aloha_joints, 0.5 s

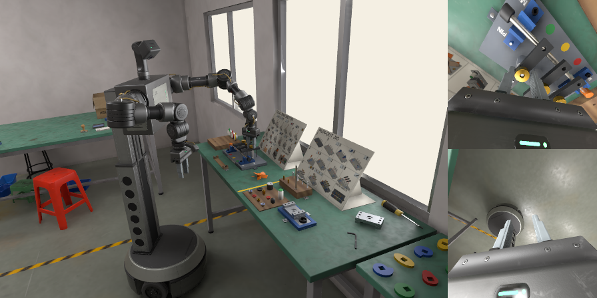R joints 114 71 -120 131 -80 2 -22, 364 -433 217, 0 0 -100, -17 -98 0, 41. L joints 96 13 -131 73 -53 17 -149, 610 201 104, 0 0 -100, -85 53 0, 33. Torso joints 810. Base. Camera 802 -1638 810, -19 91 -36, 98 17 -7
[1.671, 0.231, -2.290, 1.266, -0.920, 0.292, -2.606, 0.30, 1.994, 1.233, -2.088, 2.278, -1.395, 0.031, -0.384, 0.37, 0.810, 0.000, 0.000, 0.000]

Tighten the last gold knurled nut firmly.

[1.631, 0.255, -2.192, 1.243, -1.004, 0.243, -2.238, 0.30, 1.994, 1.232, -2.088, 2.278, -1.395, 0.031, -0.382, 0.37, 0.810, 0.000, 0.000, 0.000]
